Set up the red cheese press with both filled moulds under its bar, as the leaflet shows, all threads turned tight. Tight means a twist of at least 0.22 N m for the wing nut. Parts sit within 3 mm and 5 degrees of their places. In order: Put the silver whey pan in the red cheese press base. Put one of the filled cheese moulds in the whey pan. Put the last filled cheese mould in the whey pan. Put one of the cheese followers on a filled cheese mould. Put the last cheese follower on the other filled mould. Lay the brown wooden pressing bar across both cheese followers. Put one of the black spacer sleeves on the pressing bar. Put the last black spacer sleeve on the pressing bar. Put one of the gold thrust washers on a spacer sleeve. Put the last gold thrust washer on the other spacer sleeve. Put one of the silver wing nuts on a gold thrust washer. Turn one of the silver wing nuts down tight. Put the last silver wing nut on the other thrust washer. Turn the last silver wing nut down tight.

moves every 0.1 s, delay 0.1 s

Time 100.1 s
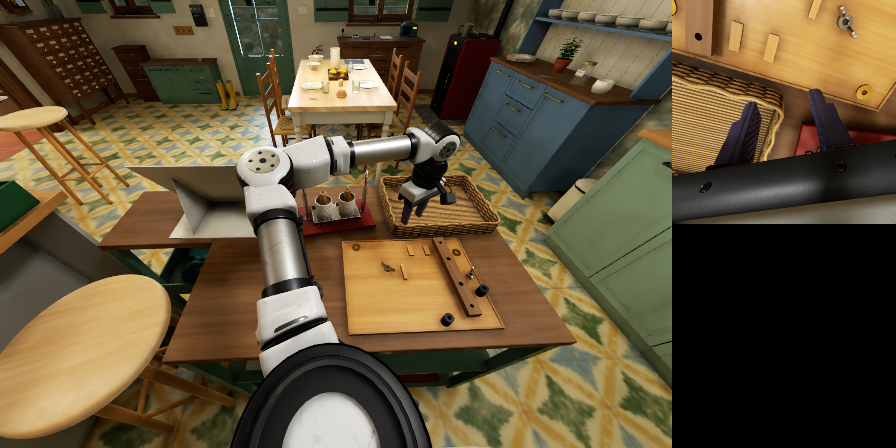C546 R556617364500600501413500451047e469558334

R544526463499526500500
R543526463500524499500
R542524464500518499500
R539521466500512500500
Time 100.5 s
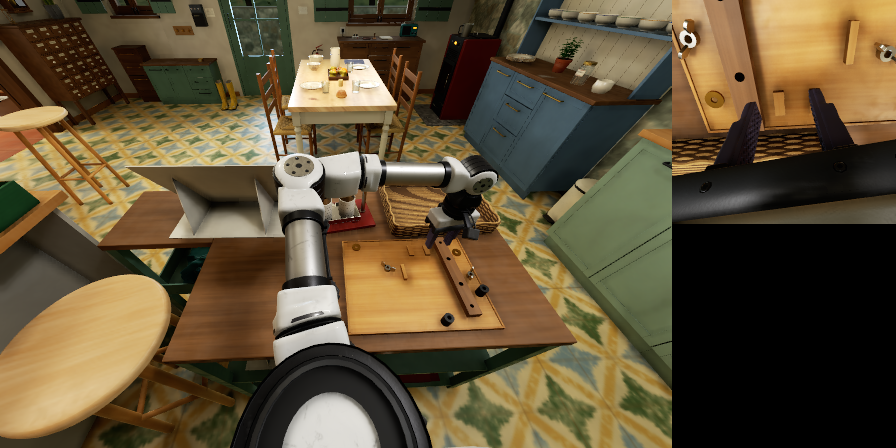C546 R574628349500600500401500484047e482564338

R531515473500507500500
R521509482
R511504491
hold
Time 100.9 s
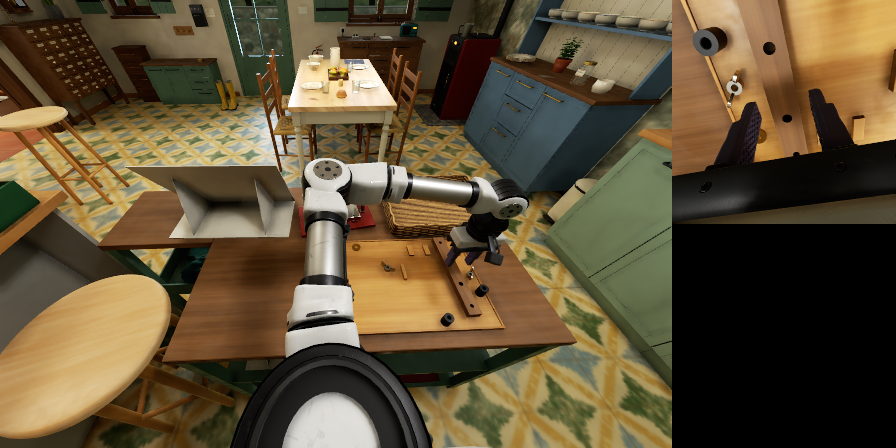C546 R585633338500600500400500493046e494567340

R500500500
hold
R500502500
R500513501500501500500
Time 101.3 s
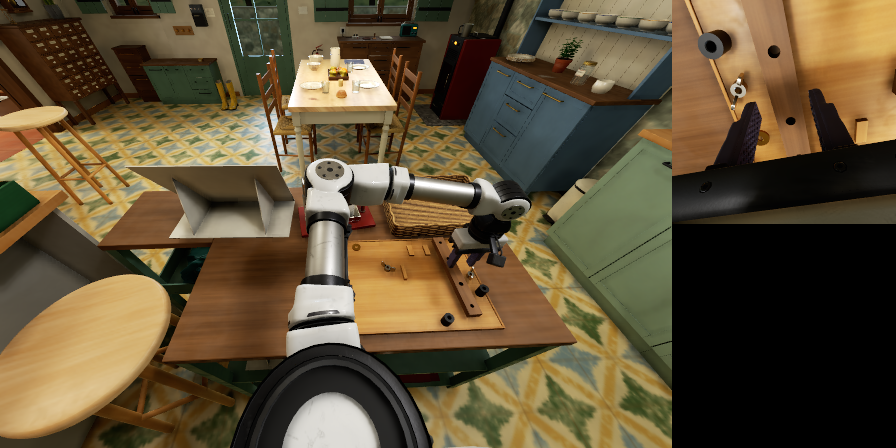C546 R586633338500600500400500492046e495567340

R501524502
R501529502
R501526501500500500460
R500517500500501500460
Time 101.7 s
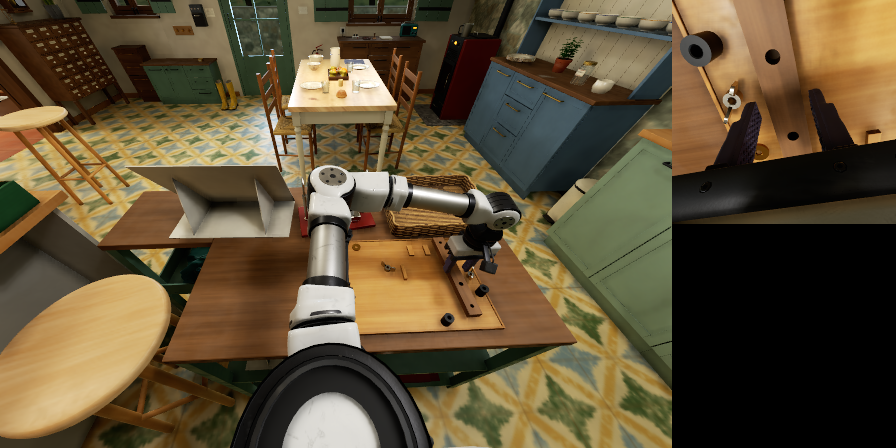C546 R586642339500600500400500493046e496571341

R500508500500501500460
R500502500500500500460
R500501500500500500490
R500501500500500500490
R500501500500500500490
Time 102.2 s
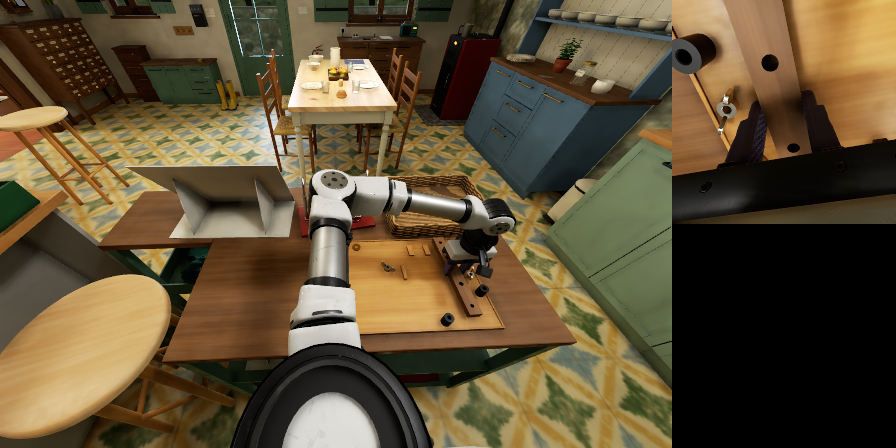C546 R586646339500600500400500494033e496573341

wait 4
R500489500
R499476501
R493460506500497500500
R483453512500493500500
R471453521500486500500
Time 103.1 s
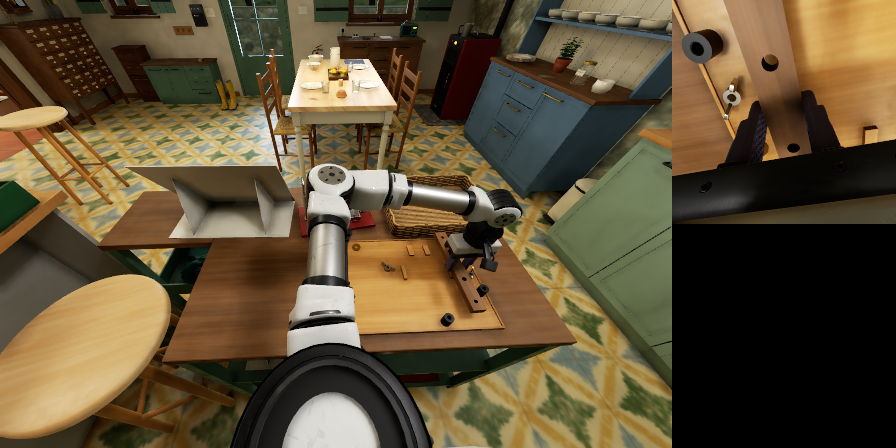C546 R585637340500600500400500492033e495569340

R462458527500479500500
R457464532500473500500e461484491
R454468533500469500500
R452471534500467500500
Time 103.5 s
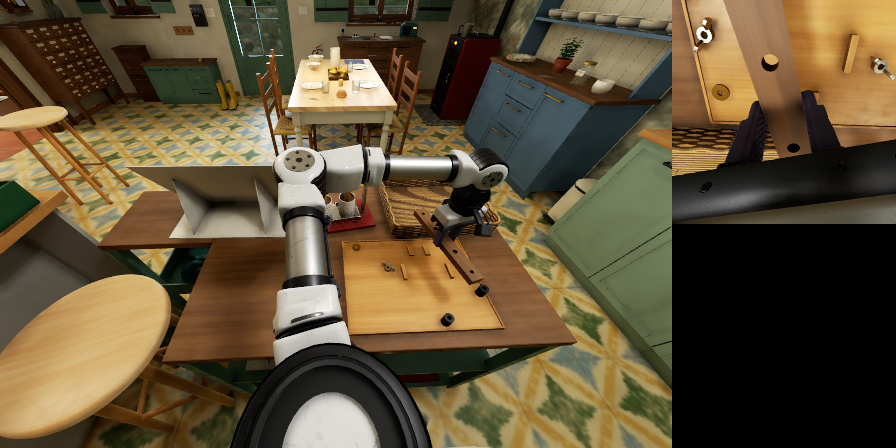C546 R571619350500600500406500466033e481560337

R452473535500467500500
R451476536500467500500
R450477536500467500500
R450478536500468500500
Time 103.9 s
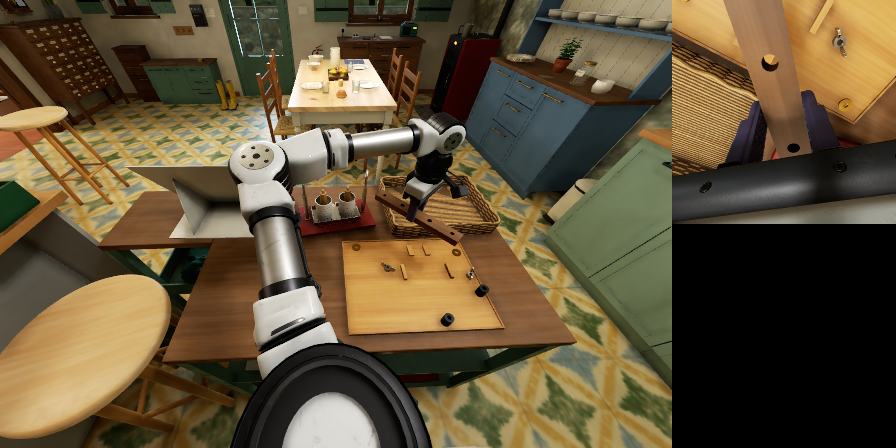C546 R552609364501600500432501427033e466554332

R449479536500468501500
R449482537500468501500
R449484537500468500500
R449485537500469500500
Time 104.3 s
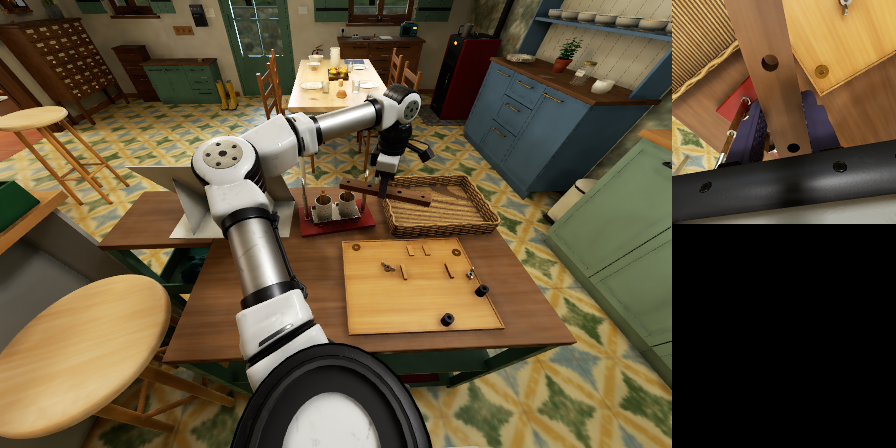C546 R531600380500600500472500404033e458550327

R448487536500471500500
R450492535500478501500
R453497533501485501500
R465504525501492500500
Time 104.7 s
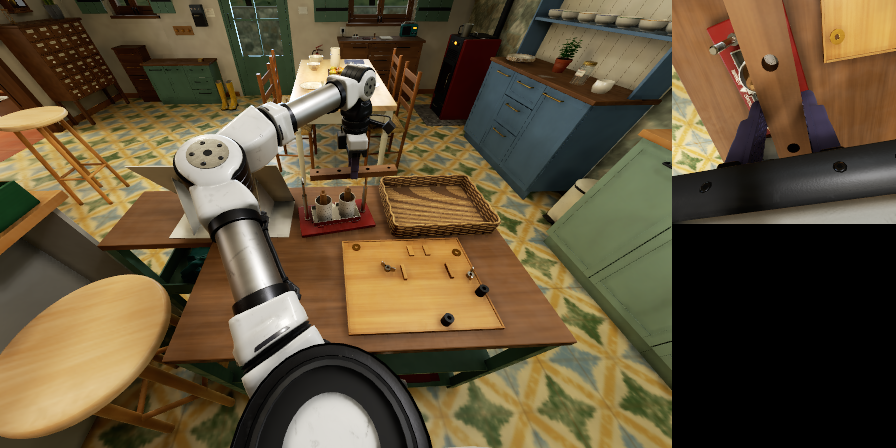C546 R510595395501600499512499401033e454548324

R478509516
R491508507500499501500
R498503503
hold
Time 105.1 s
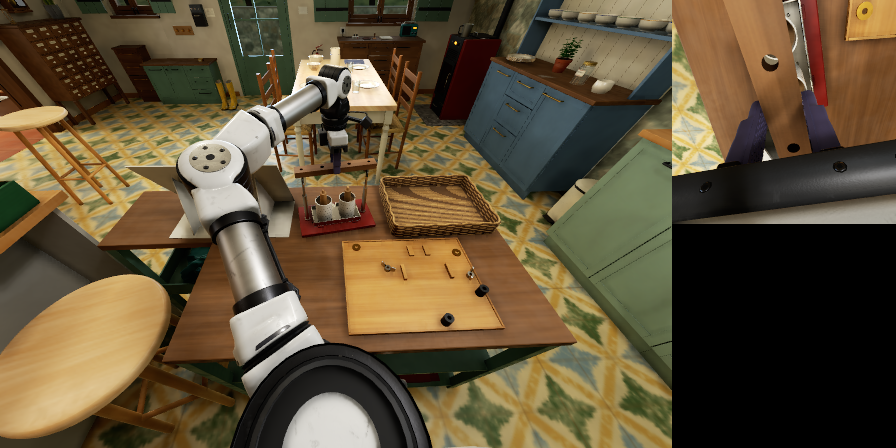C546 R500597402501600500519500402033e454551325

hold
hold
R500502500
R500504499
R500505499
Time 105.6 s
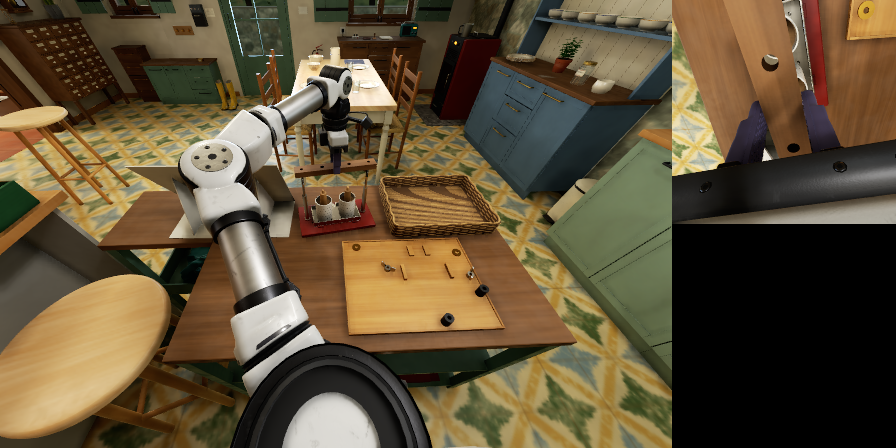C546 R500597403500600500519500402033e454551325

R500504500
R499504500
R500505500
R500505500
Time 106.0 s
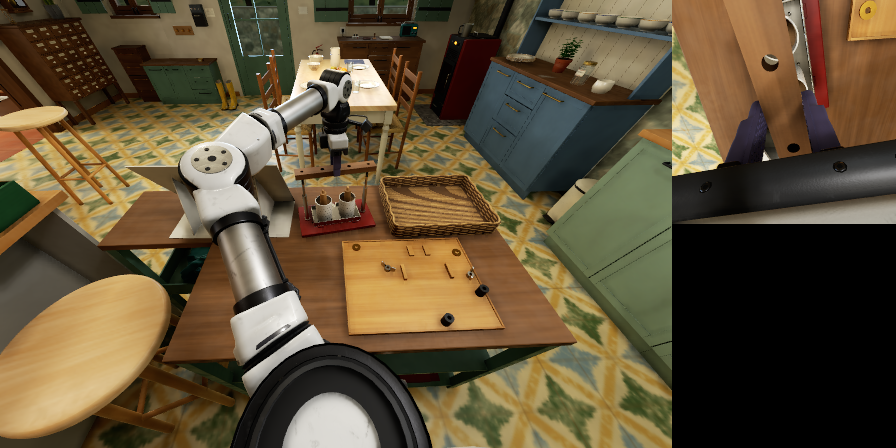C546 R500599402500600500519500402033e454552325

R500505500
hold
hold
hold
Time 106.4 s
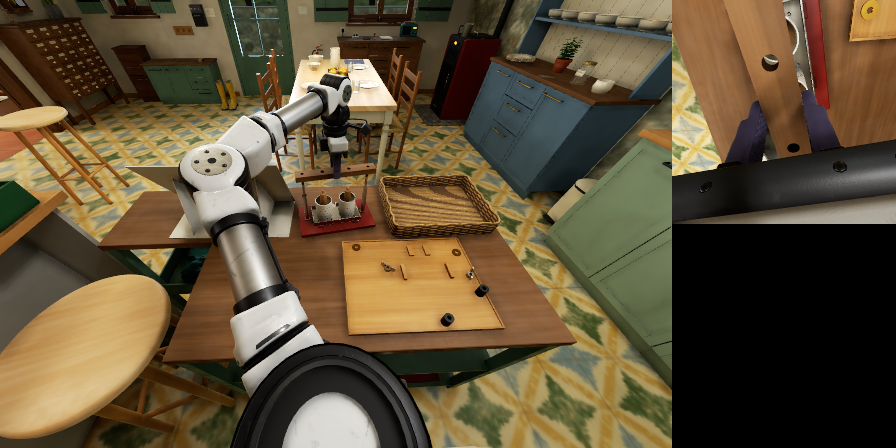C546 R500601402500600500519500402033e453552325

R500509500
R500519500
R500527500
R500527500
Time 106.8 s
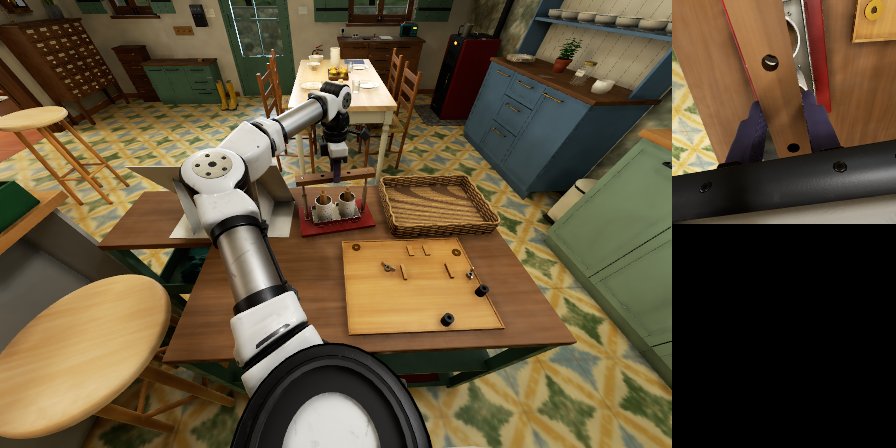C546 R500606402500600500519500402033e453554325

R500525500
R500525500
R500527500
R500515501
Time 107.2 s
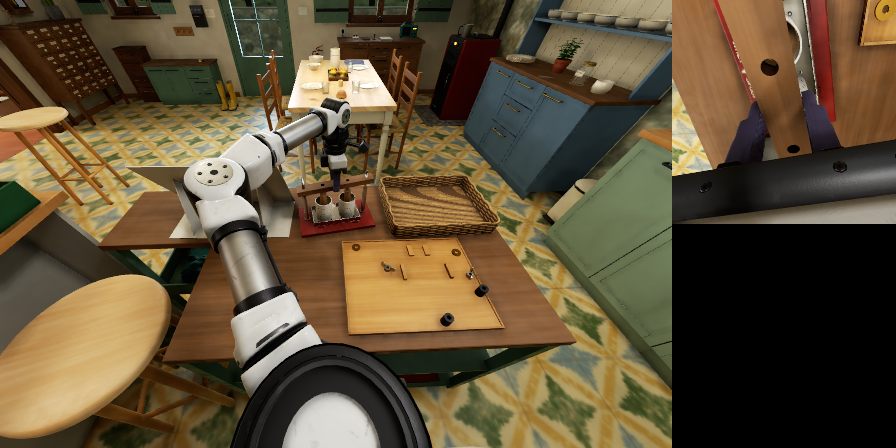C546 R500615402500600500519500402033e451558325

R501504500
hold
hold
hold
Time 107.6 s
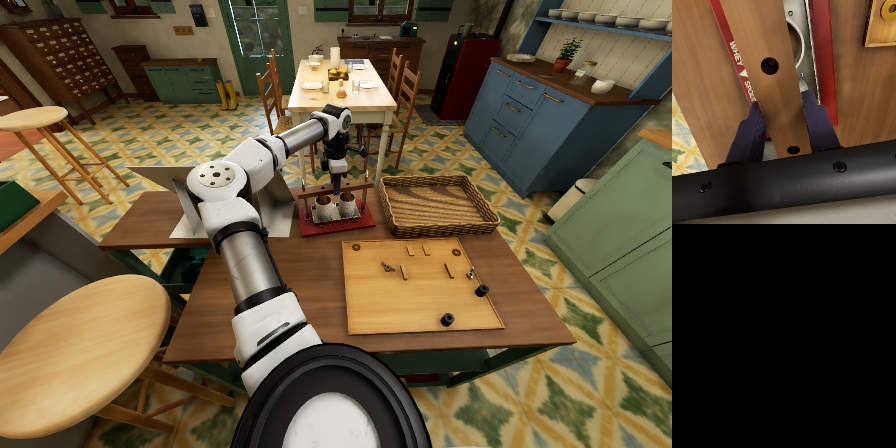C546 R500618402499600500519500402033e451560326

R500500500
R500502500500500502500
R499504500499500504500
R500503500
hold
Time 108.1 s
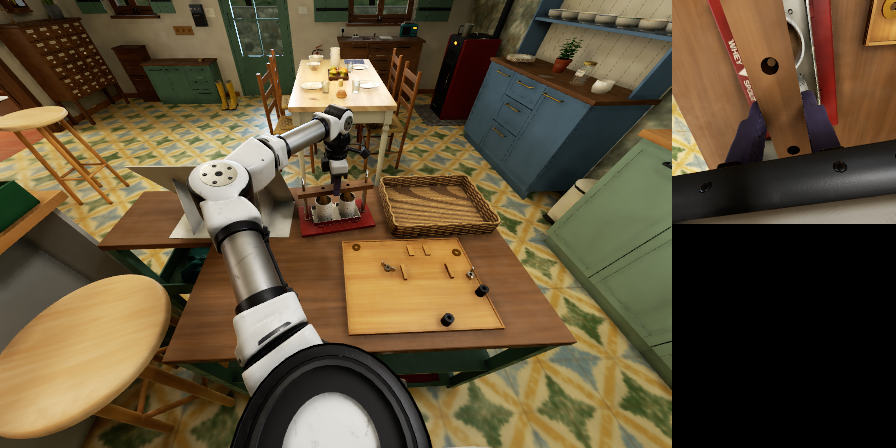C546 R500618402496600499519500402033e452560327

hold
R500500500
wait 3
R500500500500500500512
hold
hold
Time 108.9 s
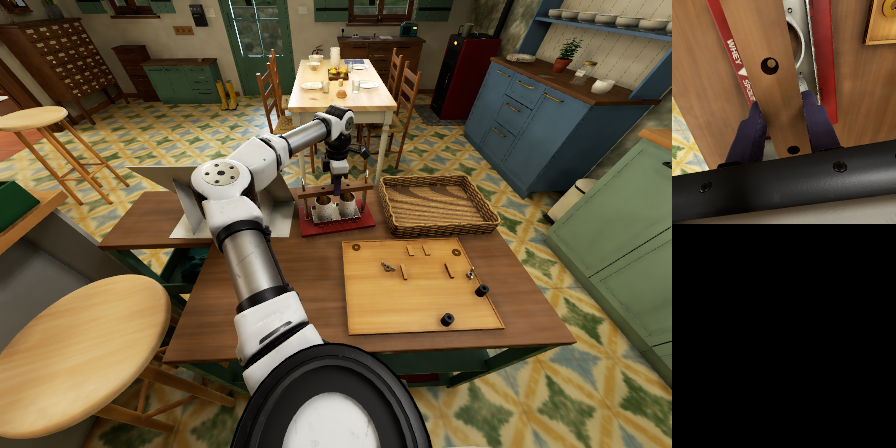C546 R500619402496600499519500402034e453560327

hold
R500496500
R500485500
R503474498
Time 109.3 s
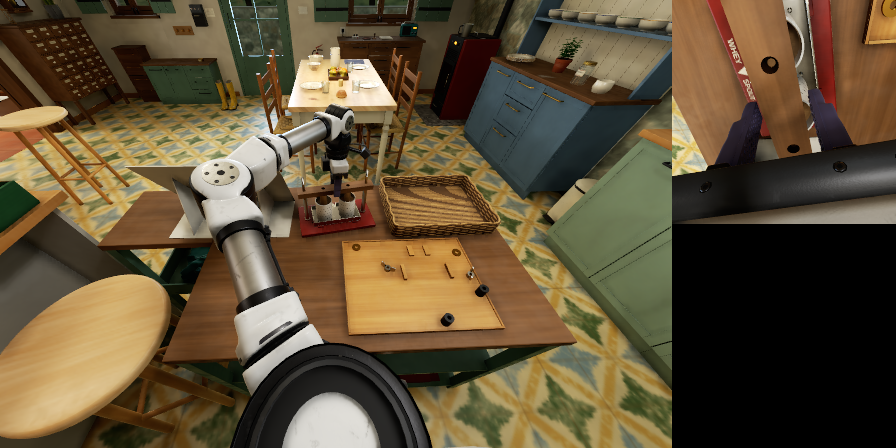C546 R500617402496600499519500402045e453559327

R511467492
R523470483500501500500
R538483472500503500500
R548497465500504500500
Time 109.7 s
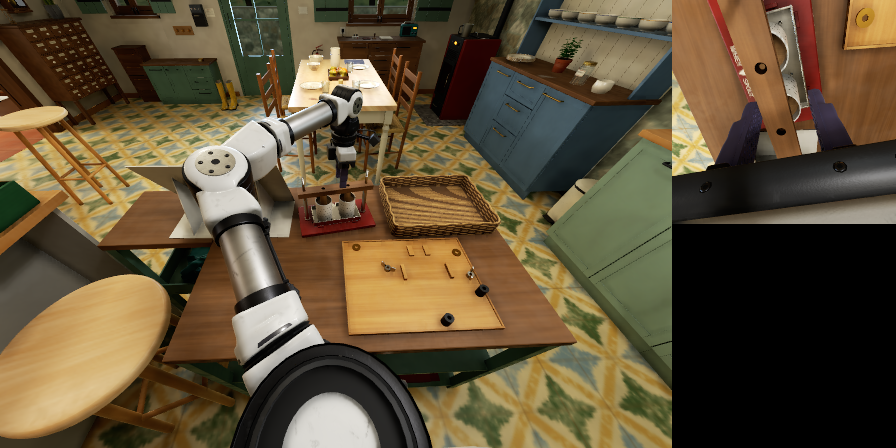C546 R506606398496600500518500402045e454553326

R553508462500505499500
R553512461499506499500
R553516461499506499500
R552517462500506499491
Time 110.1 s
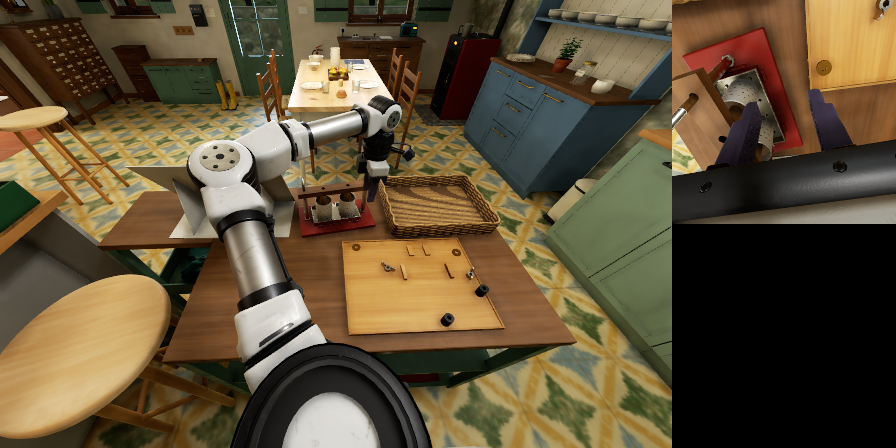C546 R527609382496600500511500401045e456551326

R552519462500506499500
R551520462499506499500
R552521462499506498500
R552521462500506498500
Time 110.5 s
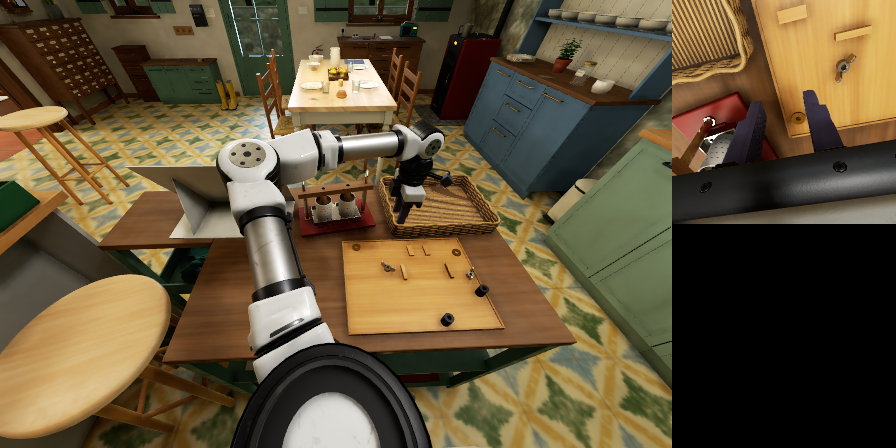C546 R548617366497600500503500400036e464553331

R551520462500506499500
R551520463500507499500
R551521463500507499500
R551521462500506499500
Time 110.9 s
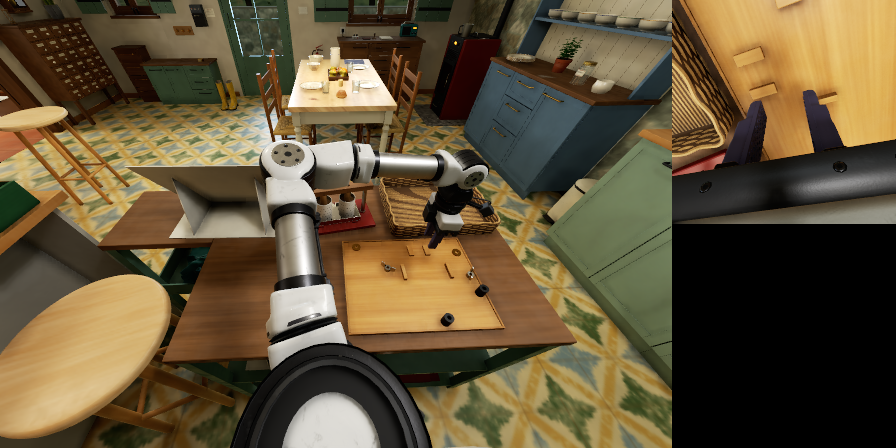C546 R569625350499600500493500400036e478556336

R551520462500505499500
R551519462500505499500
R550518463500504499500
R545515467
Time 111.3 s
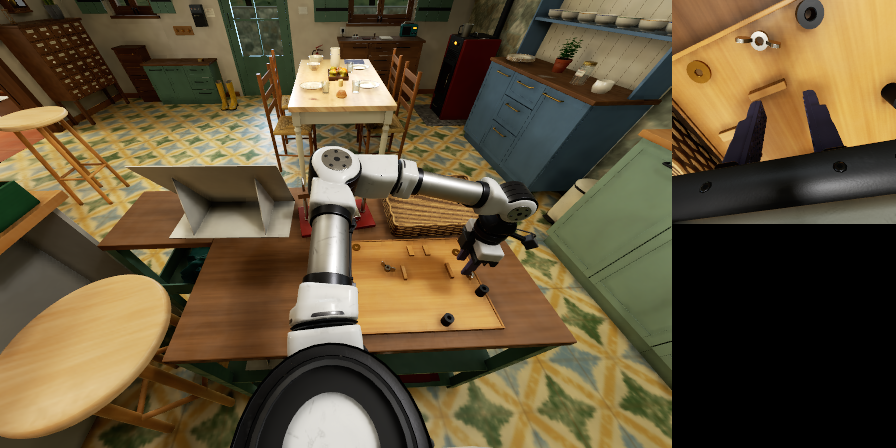C546 R589633334499600500486500401036e497561339

R533511475500501499500
R521506484
R510502493
hold
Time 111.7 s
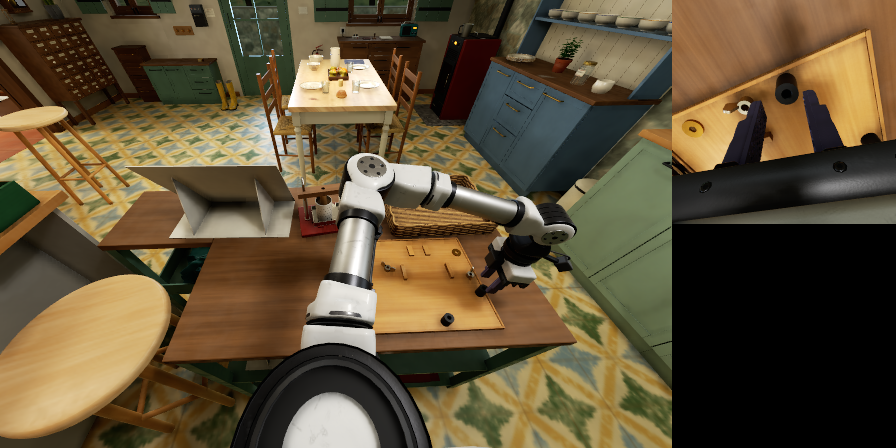C546 R602637325500600500485500401036e512564339

hold
hold
R498508500
R497517499
R497521499
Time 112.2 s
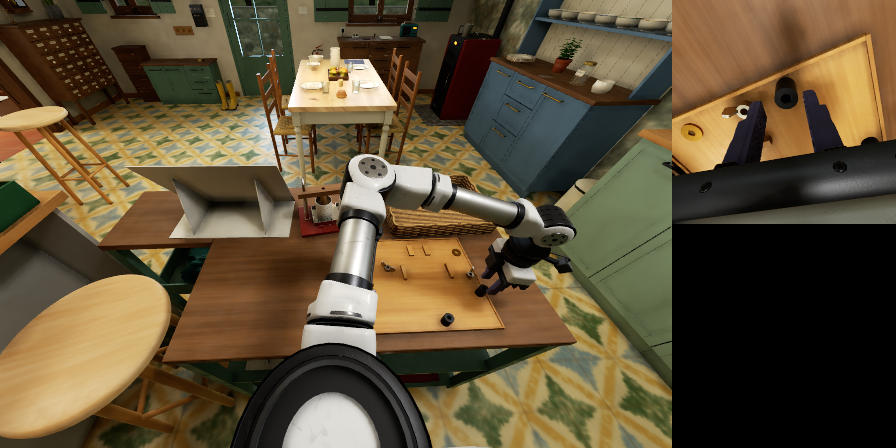C546 R602639325500600500485500401036e513564339

R499519500500500500464
R500513500
R500507500
hold
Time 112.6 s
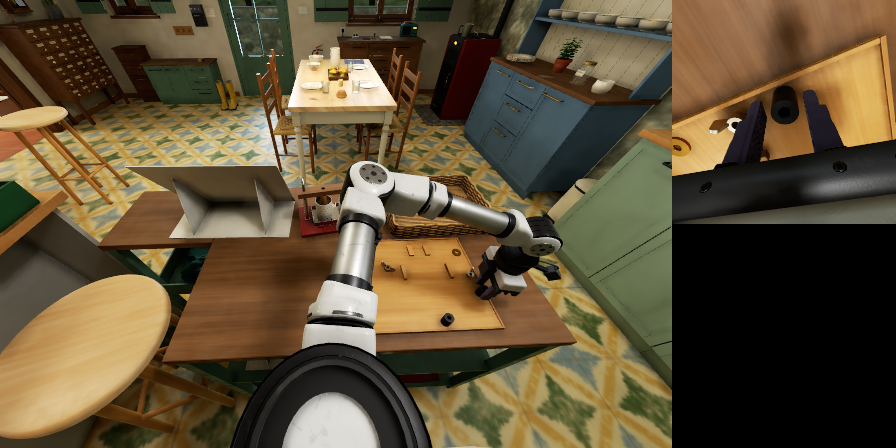C546 R601646325500600500485500401034e513568339

hold
hold
R497490503
R492479508500501500500
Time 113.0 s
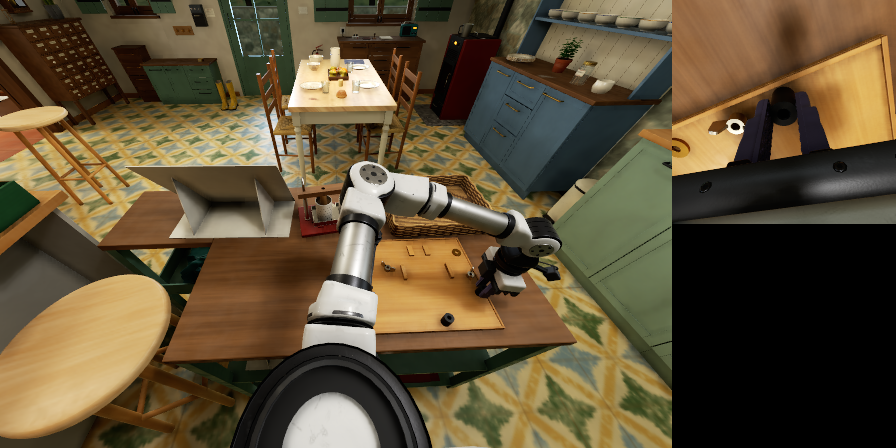C546 R601646325500600500485500401023e513568339

R483467519500503500500
R474462529500505500500
R467460536500507500500
R465462538500509500500
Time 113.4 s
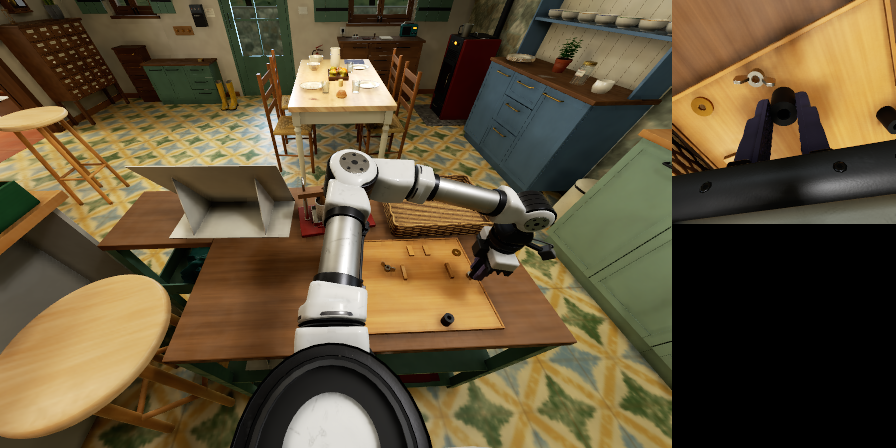C546 R593633334501600500480500402023e505562339

R463464539500511501500
R463466540500512501500
R462467541500512501500
R461468542500511500500
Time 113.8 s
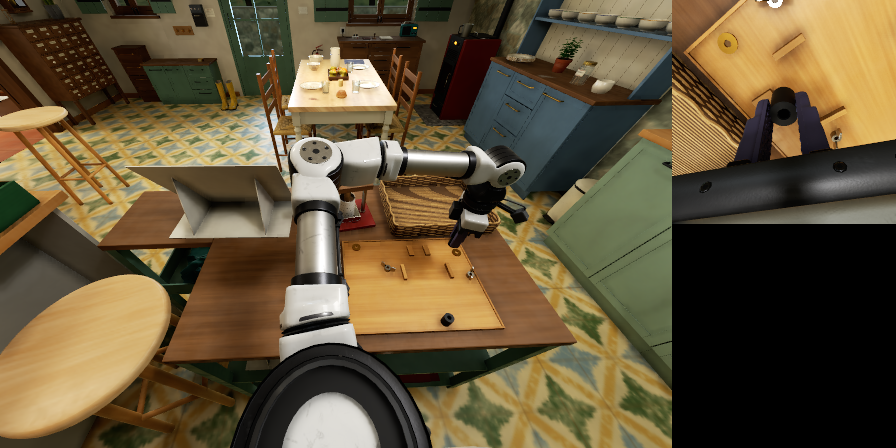C546 R578618350500600500464500407023e490556338

R461470542500511500500
R460471542500512500500
R460472543500512501500
R460474544500512501500
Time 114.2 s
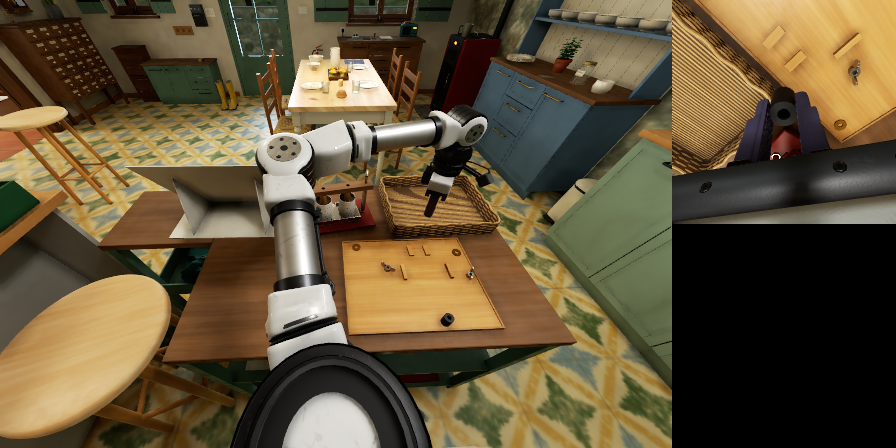C546 R562605367501600500449500414023e478553335

R459476544500512500500
R458478544500512500500
R458480544501511500500
R458482545501510501500
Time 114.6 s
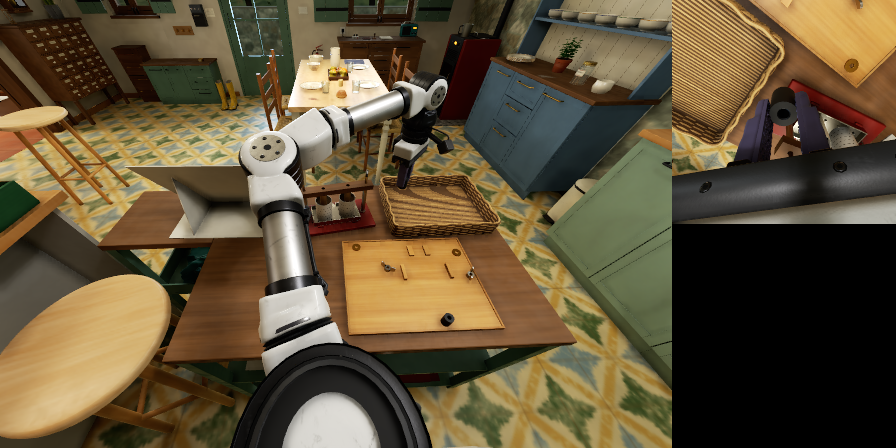C546 R546595385501600499436500424023e473551333

R459486544500508501500
R461490541500505500500
R469495533
R479498523501501501500
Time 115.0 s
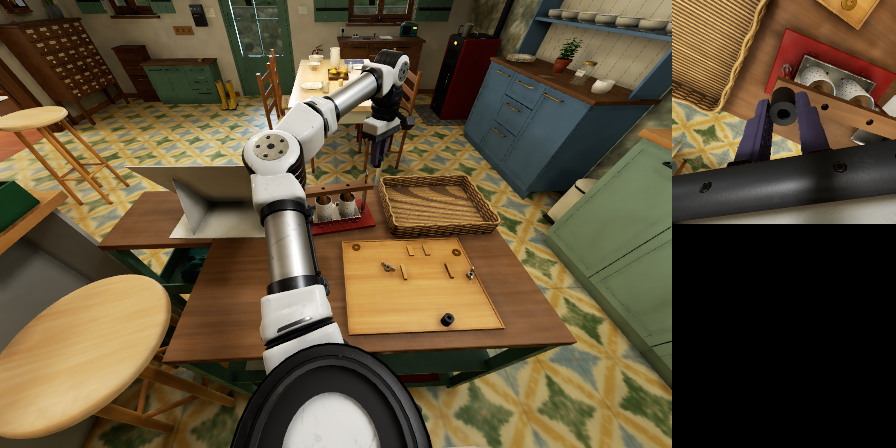C546 R529590403501600499429500430023e474551334

R491500511
R498500504
hold
hold
R500510500
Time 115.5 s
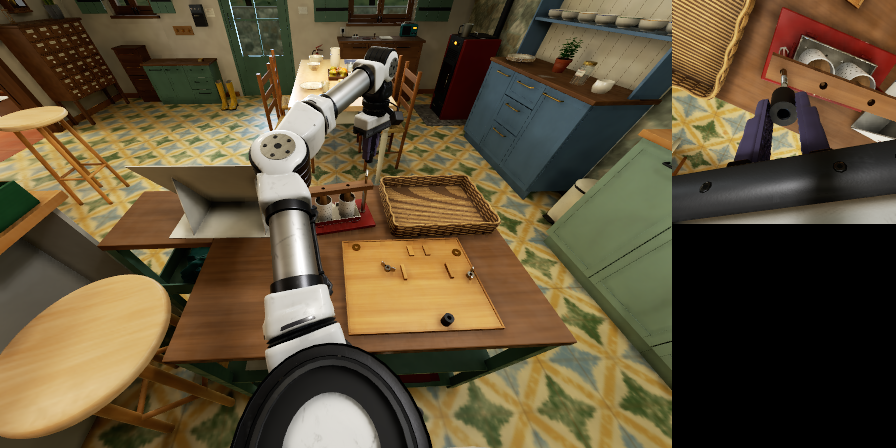C546 R526590408500600500428500431023e477551334

R500518501
R500521501
R500517500
R500514499
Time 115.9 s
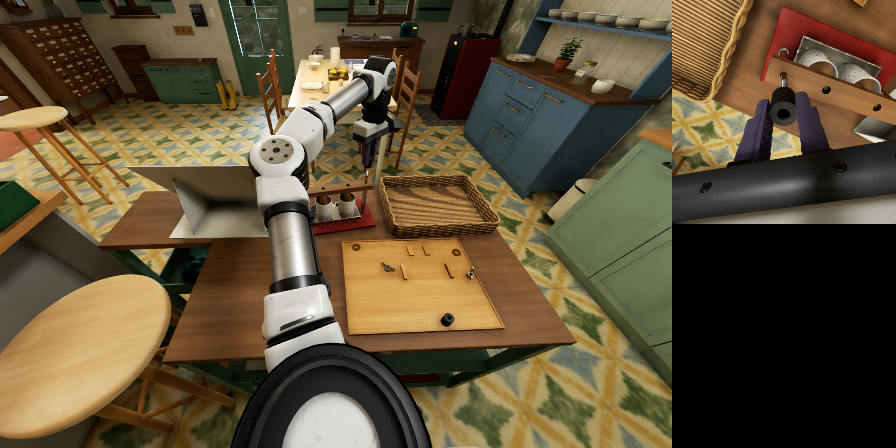C546 R526595408500600500428500430023e475554335

R500515500
R500522500
R500528500
R500526500
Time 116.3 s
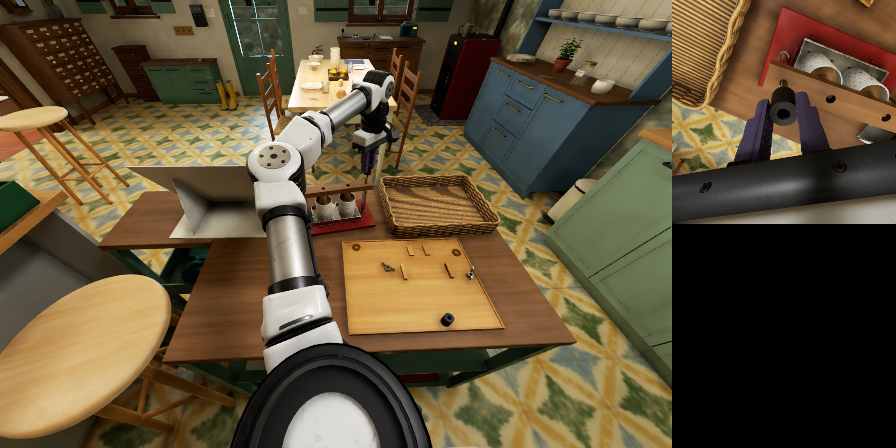C546 R526602408500600500428500430023e473557335

R500520500
R500510500
hold
hold
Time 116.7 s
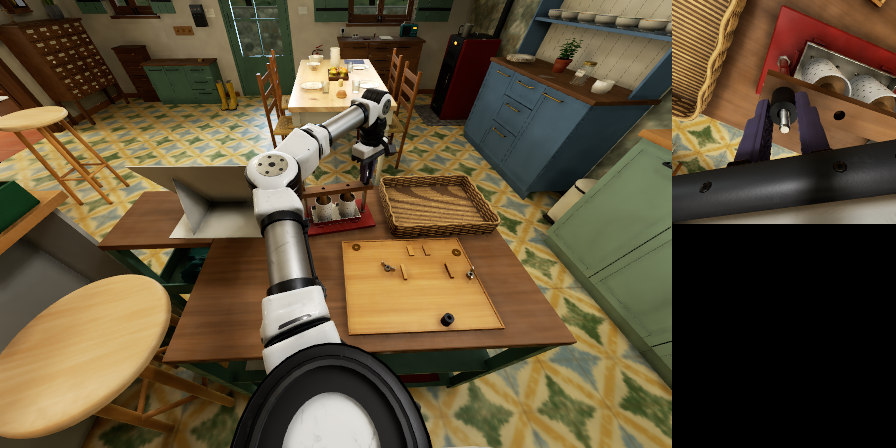C546 R526611408500600500428500430023e472561335

R500501500500500500513
hold
hold
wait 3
R501497500
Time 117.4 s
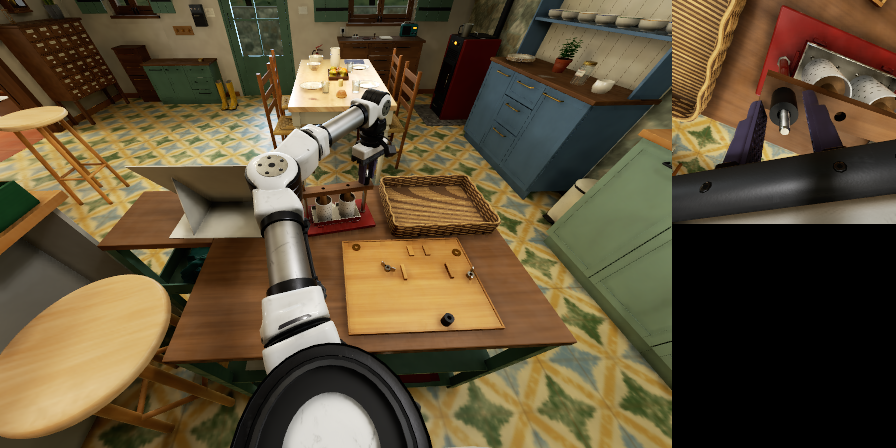C546 R526611408500600500428500430036e471561335

R501488500
R502478497
R507474483500499500500
R514476468500497500500
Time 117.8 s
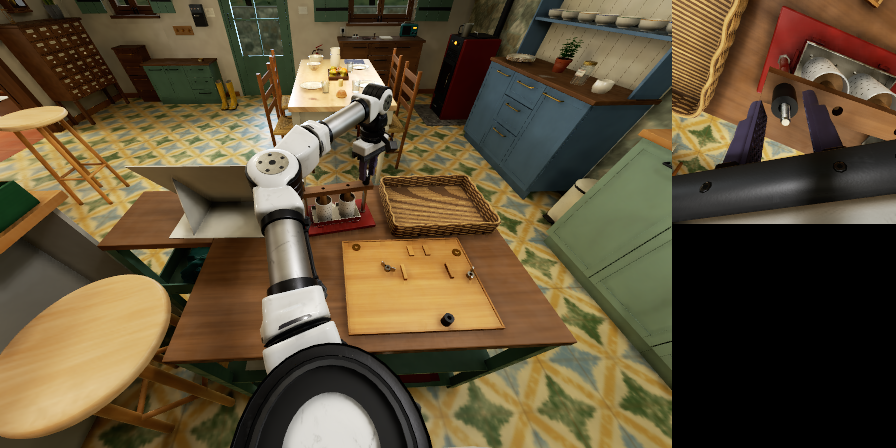C546 R526606407500600500428500430036e472559335

R520487454500493500500
R524499446500490500500
R526509442500488500500
R526513442500487499500
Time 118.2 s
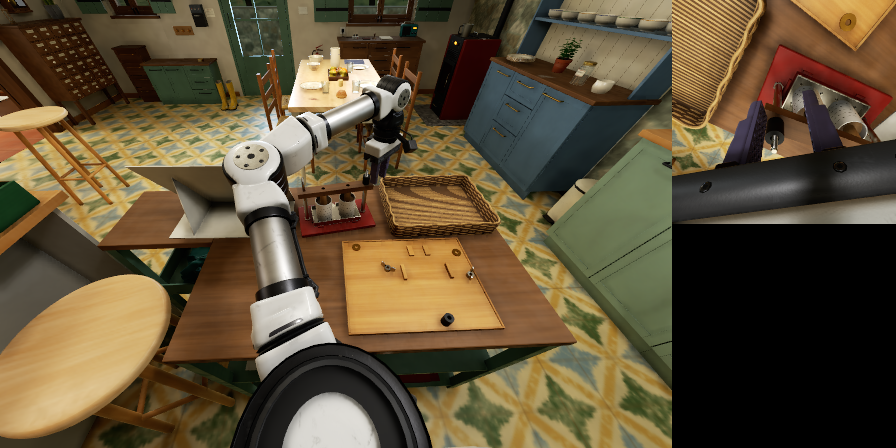C546 R533601390500600501434500425036e465554332

R526516442499487499500
R526519443499487499500
R526521443499486500500
R525522444499486500500
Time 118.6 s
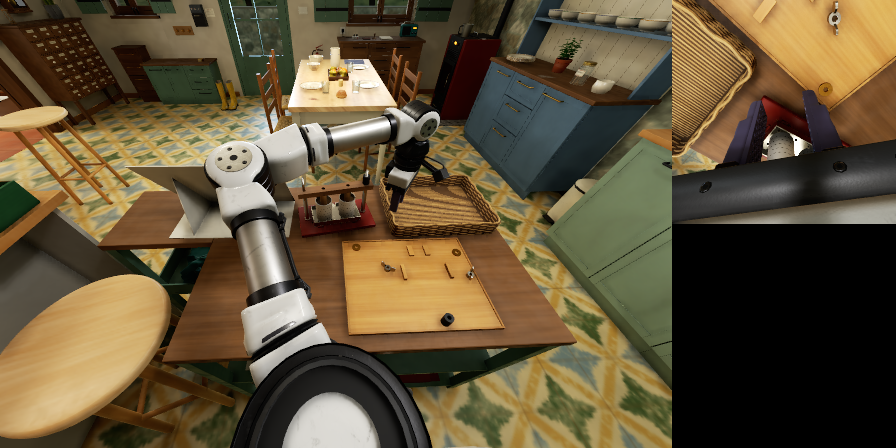C546 R544607367500600501449501414036e461553329

R525523444499487500500
R525524444500487499500
R525525444500487499500
R525526446499487500500
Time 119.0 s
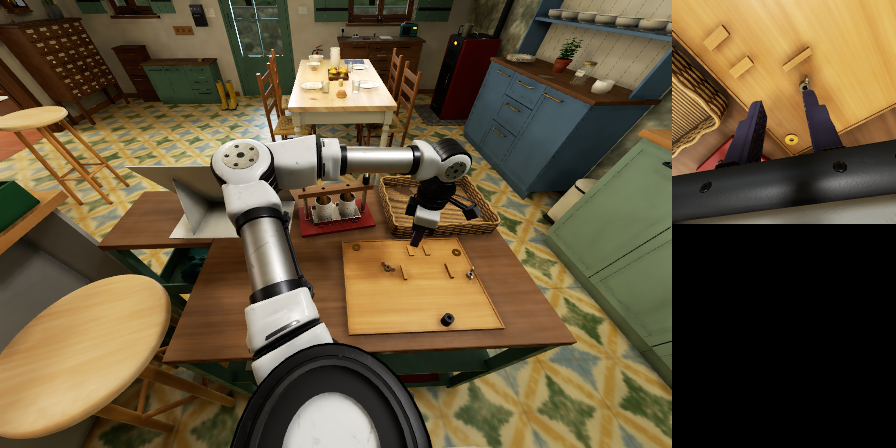C546 R553617344500600501466501406036e464553330

R525527446499487500500
R524527447499488500500
R522528449500491499500
R521527453500494499500
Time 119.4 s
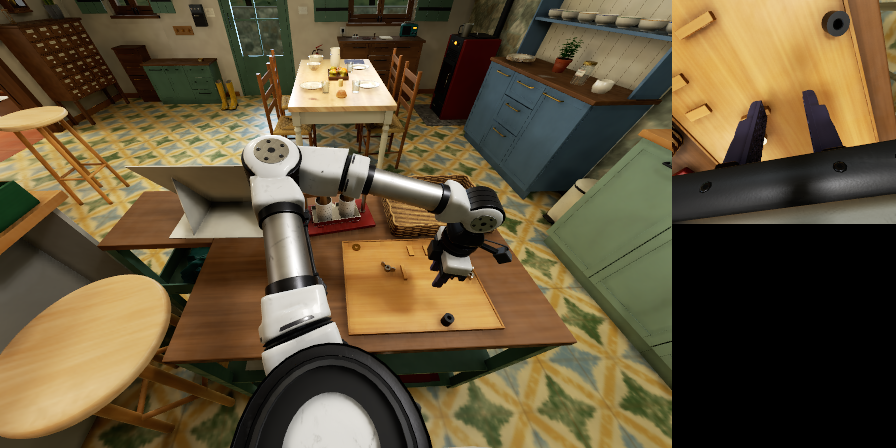C546 R563628321499600500484500401036e475553334

R516522463
R511515475
R505508488
hold
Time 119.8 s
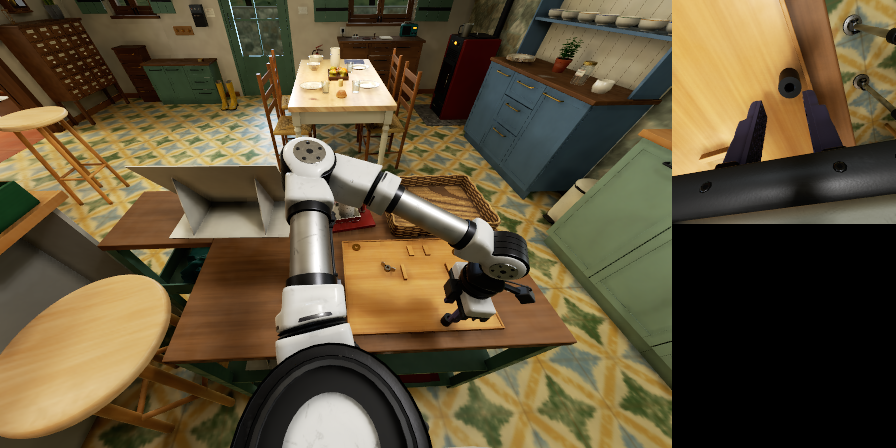C546 R569637306500600501489501401036e487556338

hold
hold
R500506500500491500500
R500513500500483500500
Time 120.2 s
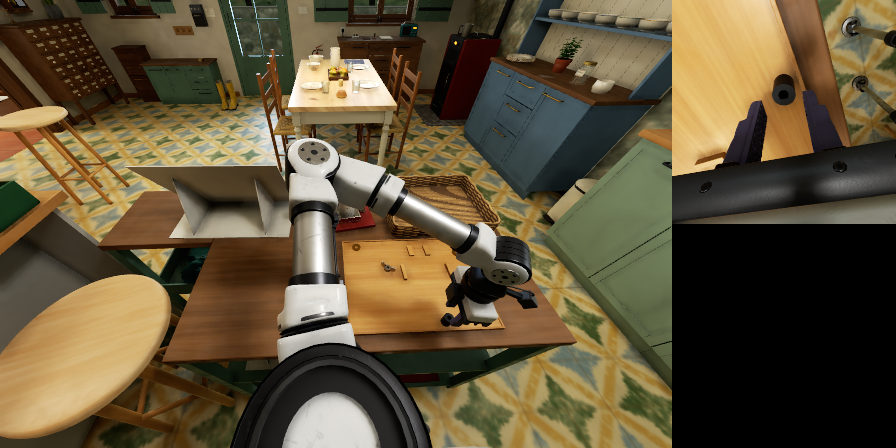C546 R570637305500600500490500401036e488556338

R500520500500486500500
R500521500500493500465
R500516501
R500508501
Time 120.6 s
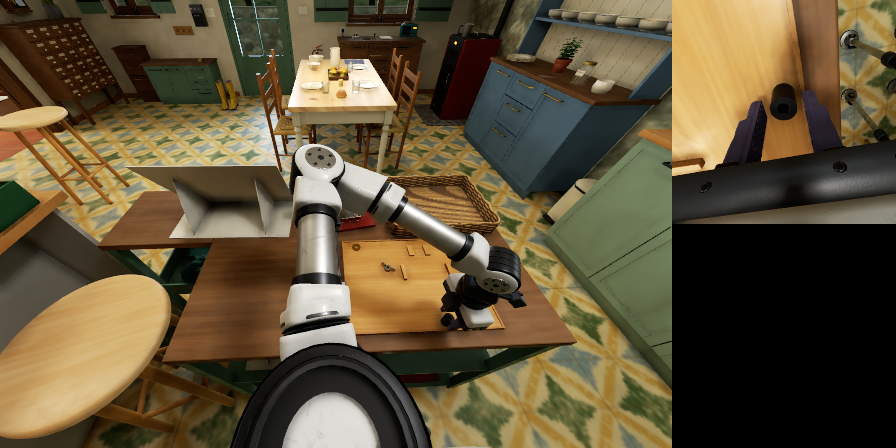C546 R570645305500600500507500400036e490559339

hold
hold
hold
R496490503
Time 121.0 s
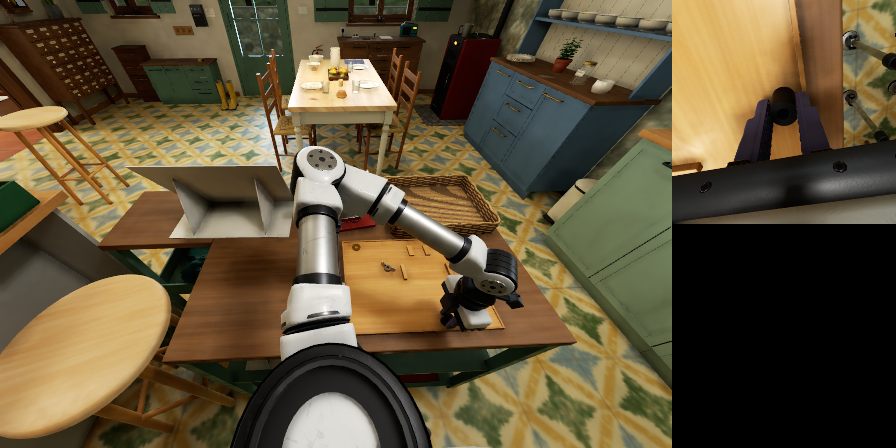C546 R570646305500600500507500400023e490560339

R490478509500499500500
R479468520500496500500
R469464530500493500500e451483486
R461463537499489500500
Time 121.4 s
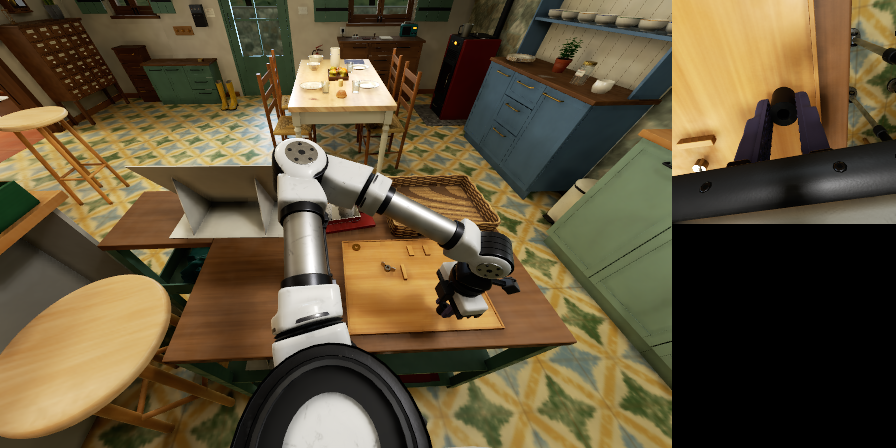C546 R564637311500600500510500401023e483556337

R459464539500485500500
R457466540500483501500
R457468541500482501500
R456470542500481500500e459497474
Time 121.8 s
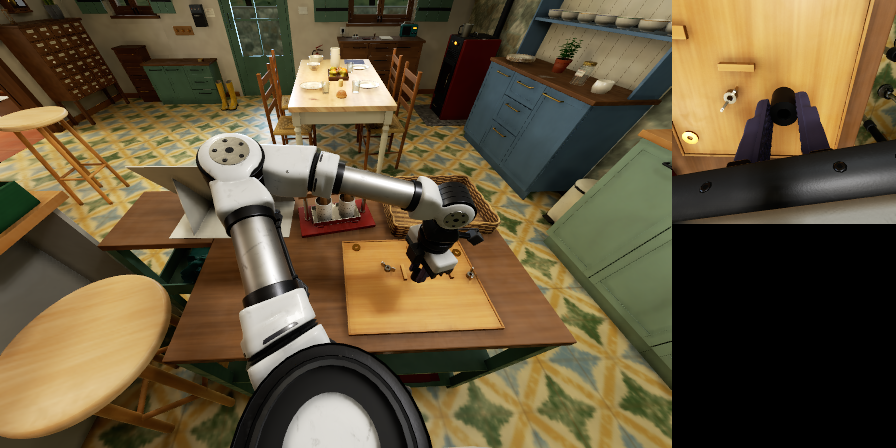C546 R547623327500600500531500405023e460549328

R456471542500481500500e462510478
R455472542500481501500e468508480
R455473542500481501500
R455474543500481501500
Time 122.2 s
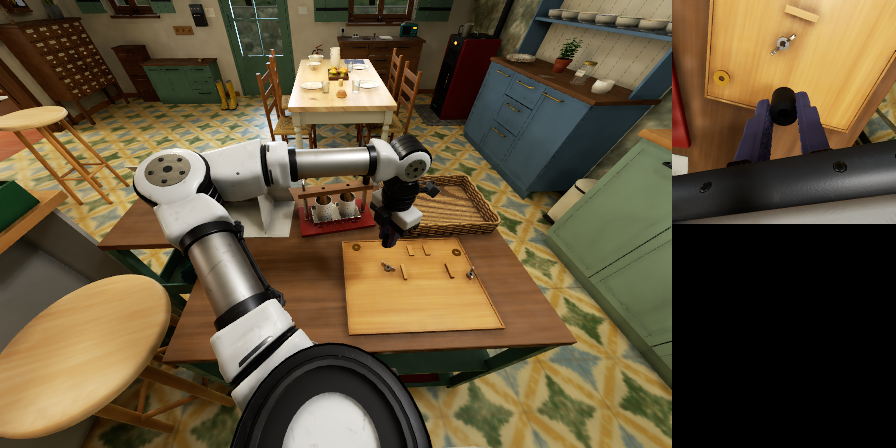C546 R530610344500600500555500417023e444551318

R455476543500481500500
R454477544500482500500
R453478544501482501500
R453480544501481501500
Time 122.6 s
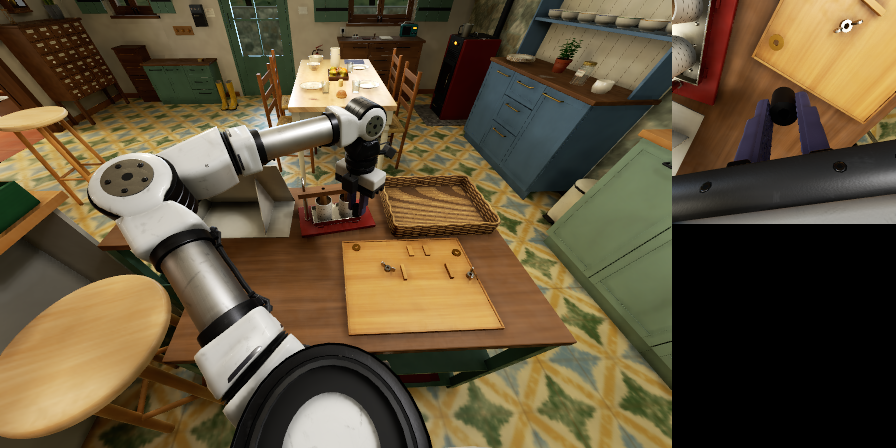C546 R511600362501600500575499434023e437548310

R453482544500481501500
R453484544500483500500
R453486545501485500500
R454489544501489501500
